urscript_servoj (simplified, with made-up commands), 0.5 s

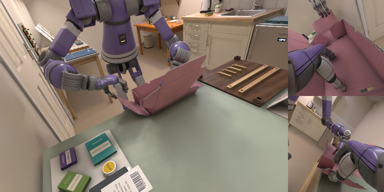R joints 44 52 -32 92 116 -73 -83, 406 -175 898, -2 41 -91, -5 91 41, 40, tips 16 14 124, 21 69 125, 4 69 125, -12 70 121. L joints 41 24 -31 93 58 -72 -49, 442 66 796, 1 -1 -100, -23 97 -1, 91, tips 14 5 125, 21 -101 125, 5 -101 124, -12 -101 121. Torso joints 469. Base. Camera 1016 -284 1261, -78 29 -56, 43 89 -14
right: servoj([0.7694, 0.9087, -0.5555, 1.6144, 2.0177, -1.2803, -1.4454])
right: rq_move(149)
right: set_thumb([0.016, 0.014, 0.124])
right: set_index([0.021, 0.069, 0.125])
right: set_middle([0.004, 0.069, 0.125])
right: set_ring([-0.012, 0.070, 0.121])
left: servoj([0.7228, 0.4181, -0.5438, 1.6277, 1.0181, -1.2644, -0.8579])
left: rq_move(14)
left: set_thumb([0.014, 0.005, 0.125])
left: set_index([0.021, -0.101, 0.125])
left: set_middle([0.005, -0.101, 0.124])
left: set_ring([-0.012, -0.101, 0.121])
set_torso([0.469])
set_base([0.000, 0.000, 0.0000])

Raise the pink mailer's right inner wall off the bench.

right: servoj([0.9073, 0.8598, -0.6434, 1.6592, 1.8783, -1.3237, -1.3067])
right: rq_move(176)
right: set_thumb([0.015, 0.016, 0.124])
right: set_index([0.021, 0.059, 0.125])
right: set_middle([0.004, 0.059, 0.125])
right: set_ring([-0.012, 0.060, 0.121])
left: servoj([0.7212, 0.4171, -0.5458, 1.6143, 1.0144, -1.2628, -0.8598])
left: rq_move(9)
left: set_thumb([0.015, 0.007, 0.125])
left: set_index([0.021, -0.100, 0.125])
left: set_middle([0.004, -0.102, 0.125])
left: set_ring([-0.012, -0.102, 0.121])
set_base([0.000, 0.000, 0.0001])
